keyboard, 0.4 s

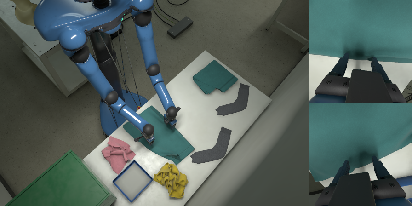R 3 1639 491, 0 100 1, 62 1 -78, 70. L 161 1636 615, 0 100 0, -62 0 78, 70. Base. Camera 2513, 3 90 43, 100 -3 0

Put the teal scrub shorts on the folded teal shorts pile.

R> a1 f2 L> a2 f2 w1
